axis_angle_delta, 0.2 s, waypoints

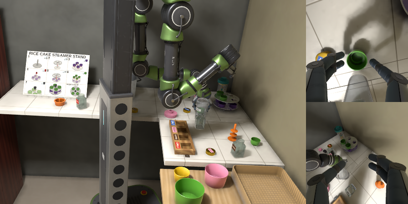R 471 -117 1245, 65 39 -65, 51 -86 0, 54, tips 0 -36 145, 12 36 147, -12 35 146. L 479 70 936, 4 8 -100, 76 -65 -2, 60, tips 0 39 145, 12 -38 147, -12 -38 146. Base. Camera -481 -1343 1708, 36 84 -41, 93 -37 8

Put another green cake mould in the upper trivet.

right position: 0.0 0.0 0.0; gripper: 5.5; thumb: 0.0 -0.1 0.0; index: 0.0 0.1 0.0; middle: 0.0 0.0 0.0
left position: 0.0 0.0 -0.1; gripper: 5.9; thumb: 0.0 -0.2 0.0; index: 0.0 0.2 0.0; middle: 0.0 0.2 0.0
base: 0.0 0.0 0.0
